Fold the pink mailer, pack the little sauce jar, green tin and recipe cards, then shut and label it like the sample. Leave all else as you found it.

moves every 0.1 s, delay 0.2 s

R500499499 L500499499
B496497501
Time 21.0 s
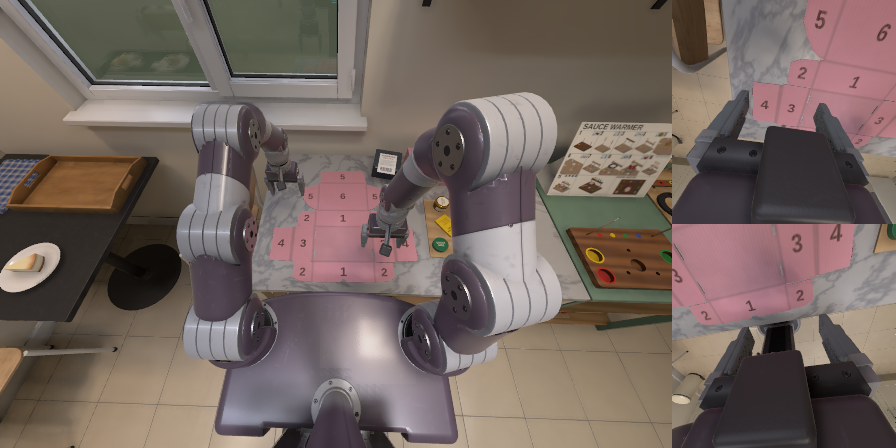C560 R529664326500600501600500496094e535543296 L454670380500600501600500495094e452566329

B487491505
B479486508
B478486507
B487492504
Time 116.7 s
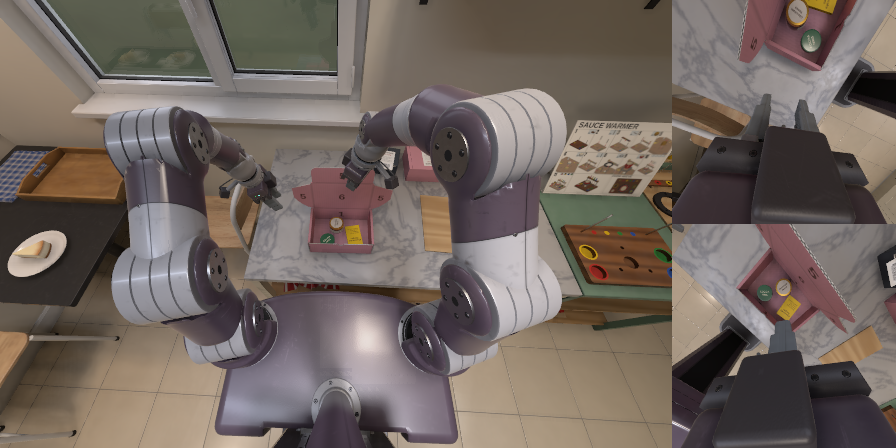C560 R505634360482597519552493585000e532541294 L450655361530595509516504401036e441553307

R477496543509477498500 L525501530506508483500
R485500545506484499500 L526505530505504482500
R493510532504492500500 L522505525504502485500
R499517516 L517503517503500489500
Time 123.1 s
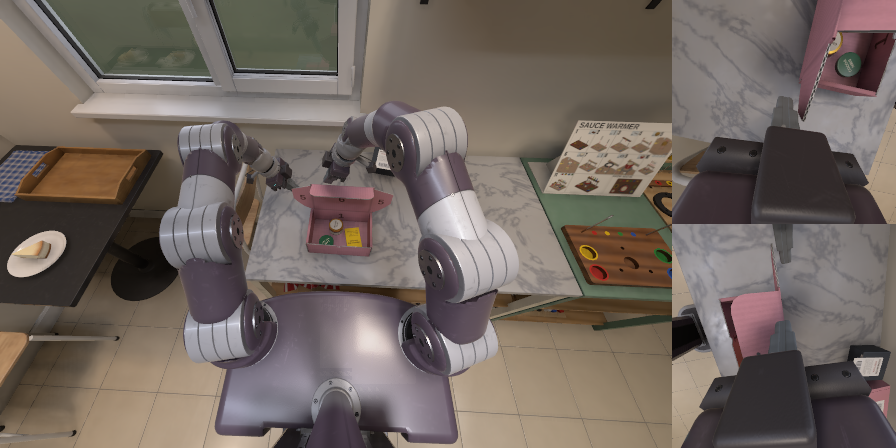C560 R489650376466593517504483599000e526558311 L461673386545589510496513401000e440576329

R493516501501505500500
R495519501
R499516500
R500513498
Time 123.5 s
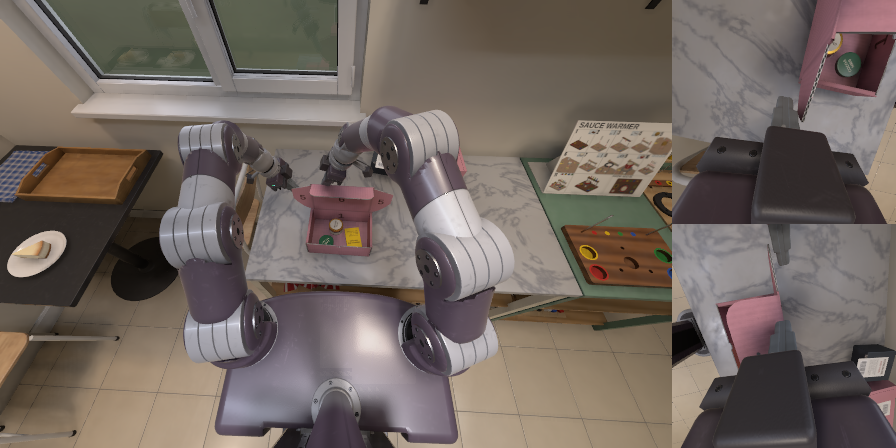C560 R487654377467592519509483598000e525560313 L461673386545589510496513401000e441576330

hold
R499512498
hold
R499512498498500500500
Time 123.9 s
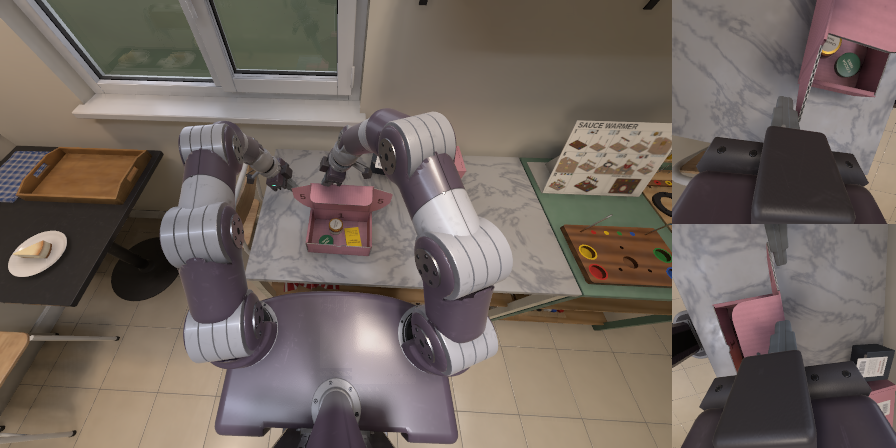C560 R487655379467592521509481598000e524561314 L461673387545589510496513401000e440576331

R499512497
R499512498 L499500499500501500500
R499511501 L497500498500504500500
R499511503 L496501491500503499500
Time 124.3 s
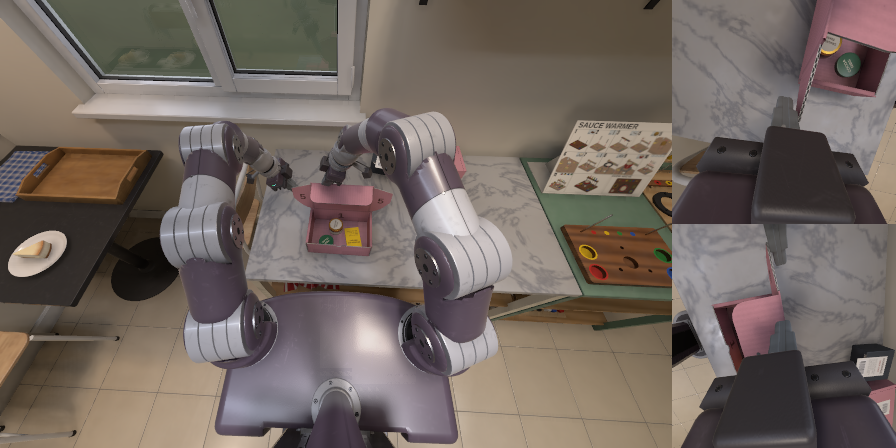C560 R487655379467592521509481598000e524561314 L461673387545589510495513401000e440576331

R499511503 L496502482499499497500
R499511500 L500502475498496495500
R499511498499500500500 L505503472498495494500
L513503473499494492500
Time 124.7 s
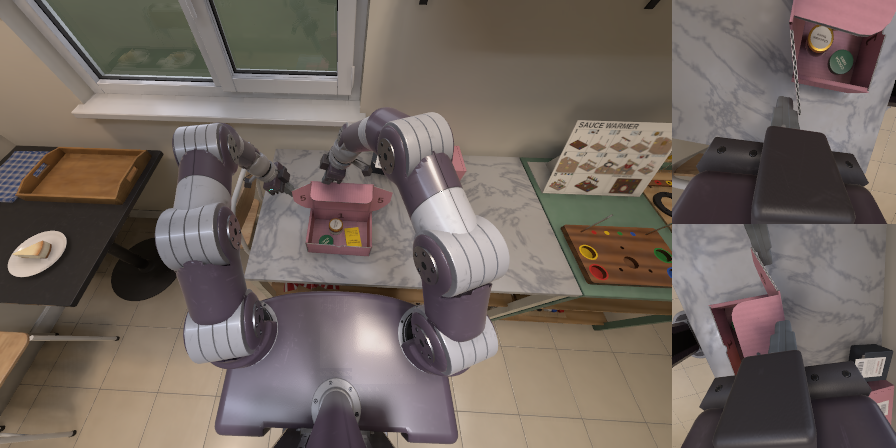C560 R487655380467592520509482598000e524562315 L459674381547588509495513401000e439575329

L521503477499493491500
L526504484498492491500
R499511498 L529504491499491490500
L528504498500490489500
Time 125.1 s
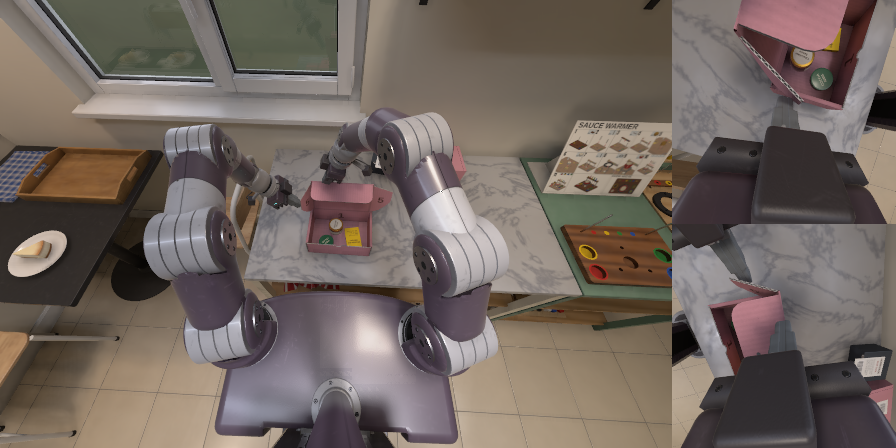C560 R487655381468592521509481598000e524562316 L466676371556582513506511401000e438572325

L523504504500491490500
L518505508500492491500
L515505509500493492500
L511503510500495494500
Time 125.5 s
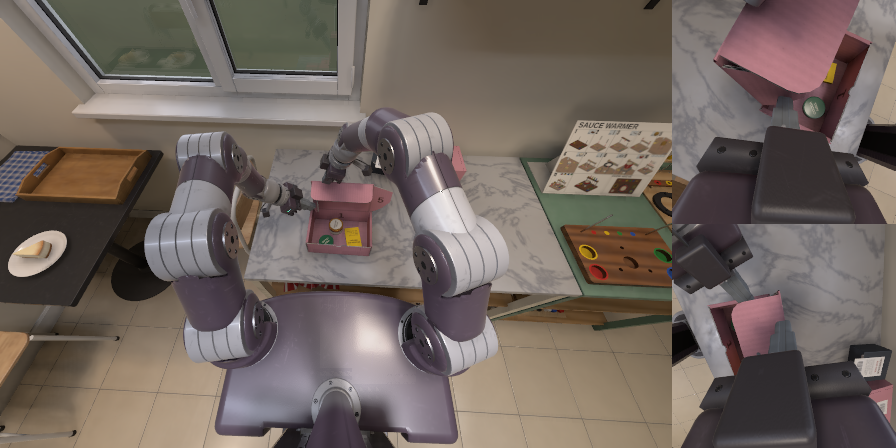C560 R487655381468592521509481598000e524562316 L477678371566572521522508403000e442576325

L509502510500497496500
L507502509500498498500
L505501507
L503501505
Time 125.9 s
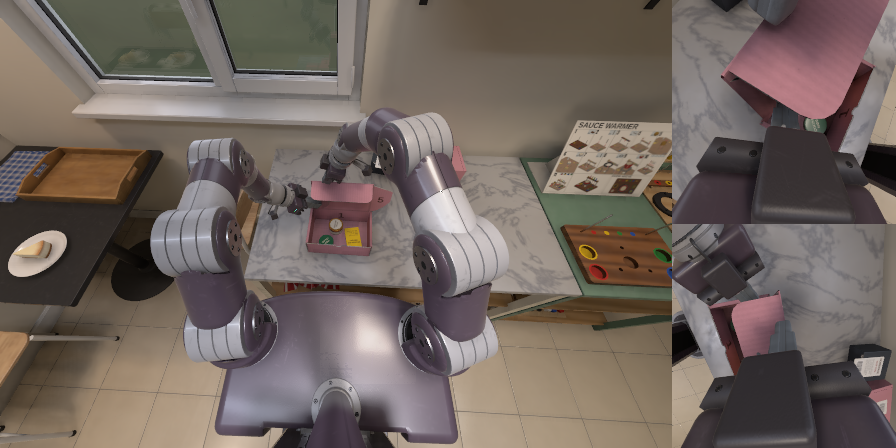C560 R487655381468592521509481598000e524562316 L482679375570567525529506404000e443580326

L501500502
L497499496500501501500
L492497490500501503500
R499510496 L487494488500504506500
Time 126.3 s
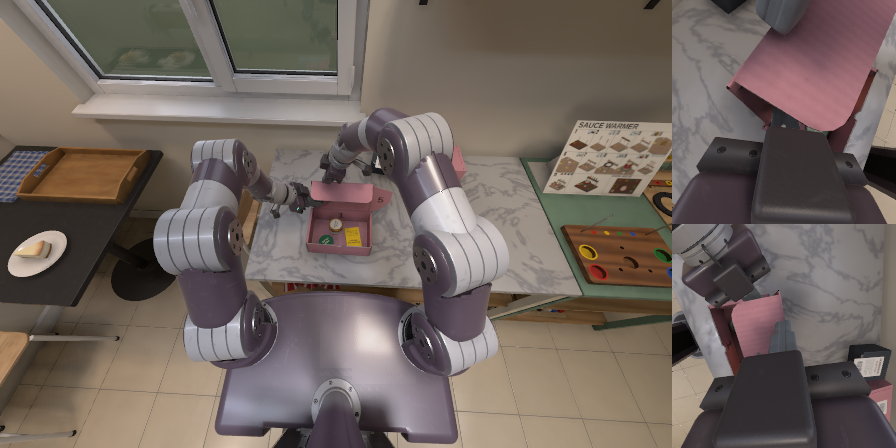C560 R487655381468592521509481598000e524562316 L483679376570567525529506404000e444581327

R499509496 L483489489500508509500
R499507497 L476483493499511511500
R499505497 L467477498499512512500
R501497498 L471474502500511511500
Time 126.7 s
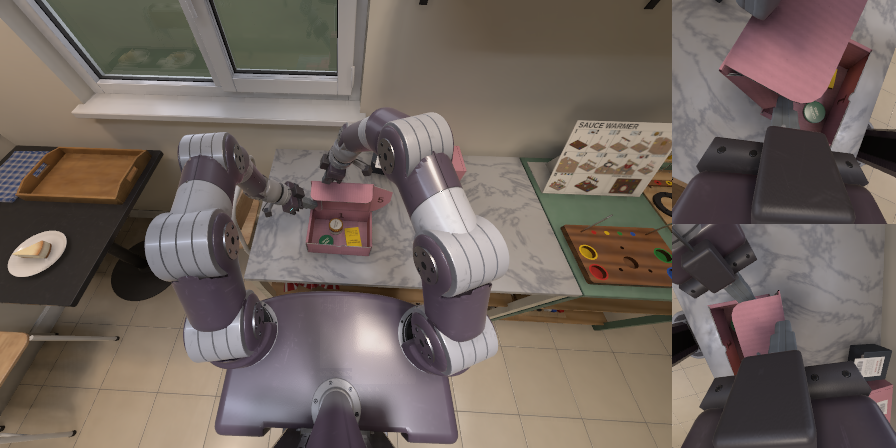C560 R487655381468592521509481598000e524562315 L476676371564574520520508402000e442576324

R505485498 L486474504502508509500
R522482500 L498470507503507509500
R544489500500500501500 L504463509503508511500
R557497501500499502500 L512461510503508512500
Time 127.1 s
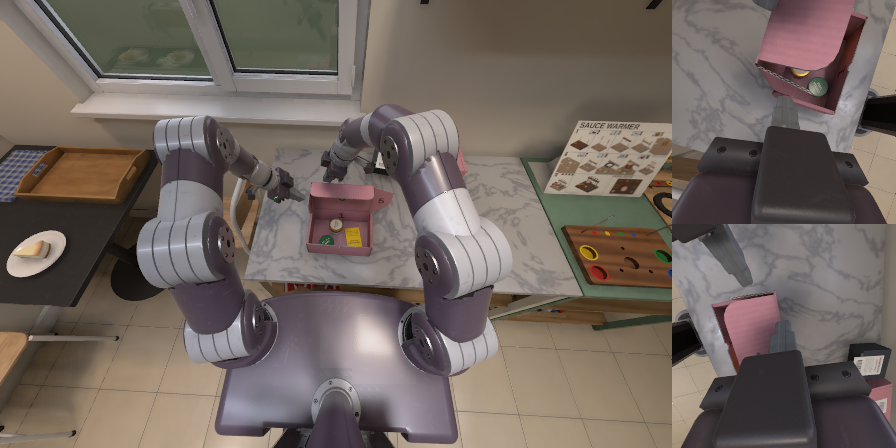C560 R490651380468593520509482598000e526560313 L468665371555583513505512401000e441566320

R561501502 L523465510503507511500
R562502502500500501500 L535475508502504508500
R562503502500500501500 L545485505501501504500
R559509502500500502500 L550491502500500502500
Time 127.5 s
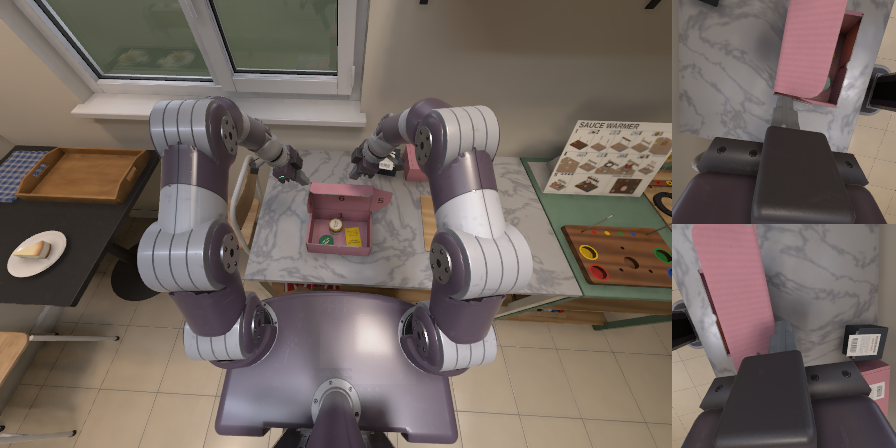C560 R513650381465592519509483598000e537558313 L474650376542590512492516402000e448556316

R555519502499500504500 L551493501500500502500
R544531500498499505500 L549494501501500502500
R530540498498499504500 L545494502501500502500
R515540495499500502500 L532501501
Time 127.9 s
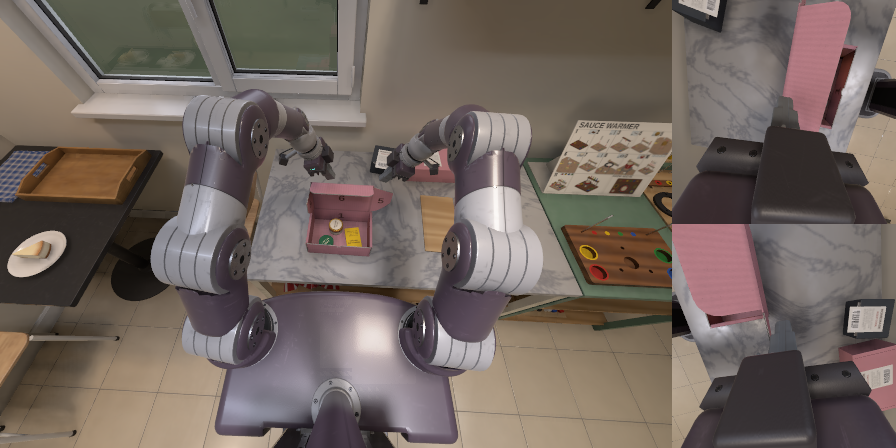C560 R538657382460590518509484598000e551561315 L496646377537592512491516402000e459554314

R503533494e506518512 L516511499500500500500e507506504
R498520495 L505512498
R497507497
hold
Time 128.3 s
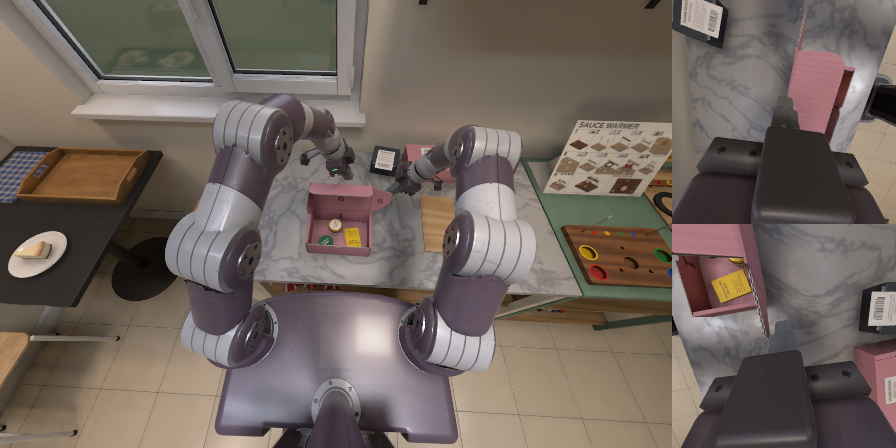C560 R544673380457589516509486599000e557573321 L508648377536593512491517402000e467557315

hold
R500500499
hold
hold
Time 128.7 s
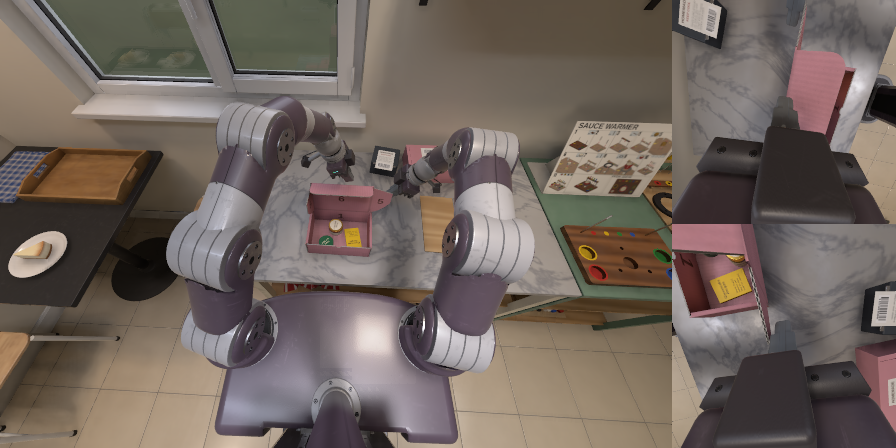C560 R544674380458589517509486599000e558574322 L508649378536592512491517402000e467558316

L497500500
hold
hold
L499500498
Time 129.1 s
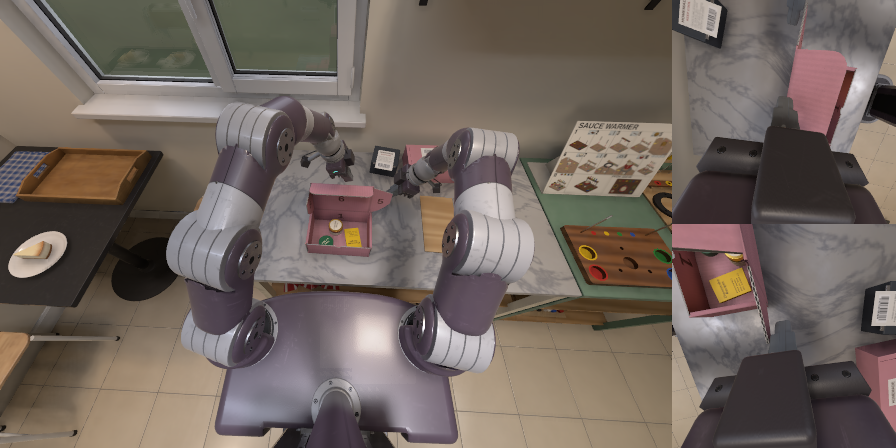C560 R544674380458589516509486599000e558574322 L508650378536592512491517402000e467558316

L500508497
L502516495500499500500
L501518496
L500516498
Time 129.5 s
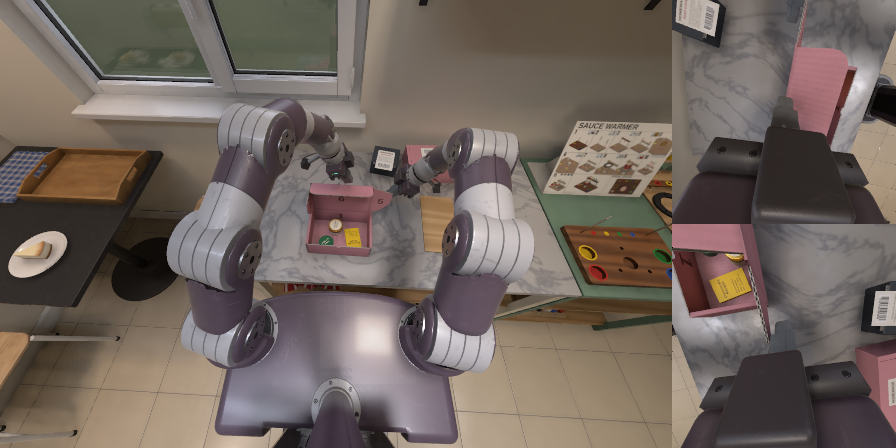C560 R544674380458589517509486599000e558574322 L508652377536593512492517402000e467559316

L499512498
hold
hold
hold
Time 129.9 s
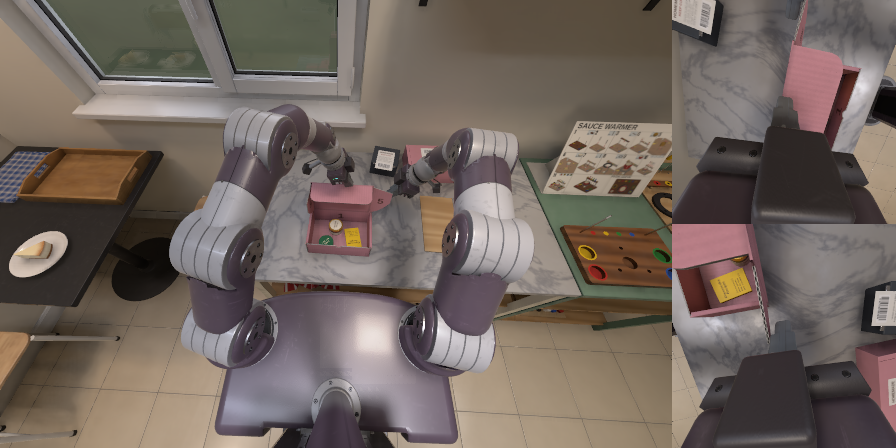C560 R544674380458589517509486599000e558574323 L508656378536592514492518402000e468561318

hold
R503499498 L499510498
R506500495 L500512499
R504502486500501502500 L500512500
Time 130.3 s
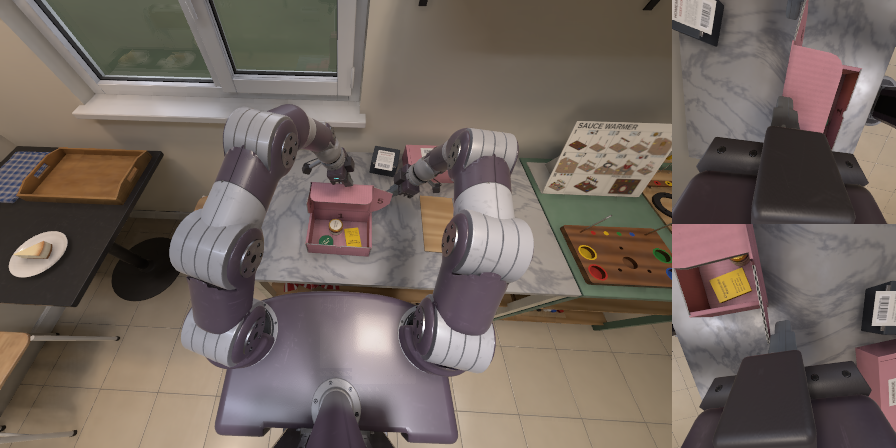C560 R544674380458589517509486599000e558574323 L508655378536592514492518402000e468561318

R500503478499503504500
R493503475499505506500
R486503474499505507500
R479504477500506508500
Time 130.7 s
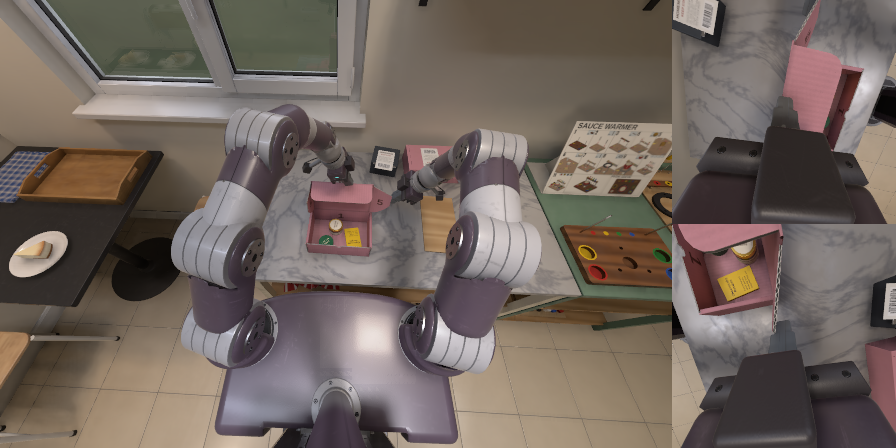C560 R545675374455587518513487598000e560573321 L508656379536592514492518402000e468562319

R474504483500508508500
R471504492500509510500
R470504499501509511500
R474504506502509510500
